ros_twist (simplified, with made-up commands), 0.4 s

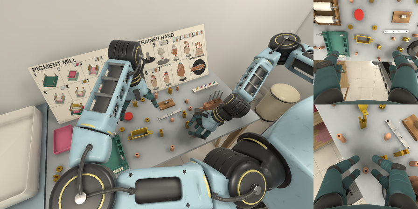R 304 129 64, 26 44 -86, 86 -52 0, 26, tips 18 -21 131, 19 21 131, -19 21 131, -19 -21 131. L 400 340 236, 0 0 -100, 0 -100 0, 112, tips 19 66 131, 19 -66 131, -19 -66 131, -19 66 131. Base. Camera 60 401 676, 57 -23 -79, -41 -91 -3

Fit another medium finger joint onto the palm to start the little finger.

right_twist: {linear: {x: 0.000, y: 0.001, z: -0.029}, angular: {x: 0.00, y: 0.00, z: 0.00}}
right_gripper: {position: 0.026}
right_thumb: {thumb_x: 0.000, thumb_y: 0.000, thumb_z: 0.000}
right_index: {index_x: 0.000, index_y: 0.000, index_z: 0.000}
right_middle: {middle_x: 0.000, middle_y: 0.000, middle_z: 0.000}
right_ring: {ring_x: 0.000, ring_y: 0.000, ring_z: 0.000}
left_twist: {linear: {x: 0.000, y: 0.000, z: 0.000}, angular: {x: 0.00, y: 0.00, z: 0.00}}
left_gripper: {position: 0.112}
left_thumb: {thumb_x: 0.000, thumb_y: 0.000, thumb_z: 0.000}
left_index: {index_x: 0.000, index_y: 0.000, index_z: 0.000}
left_middle: {middle_x: 0.000, middle_y: 0.000, middle_z: 0.000}
left_ring: {ring_x: 0.000, ring_y: 0.000, ring_z: 0.000}
cmd_vel: {linear: {x: 0.000, y: 0.000}, angular: {z: 0.000}}
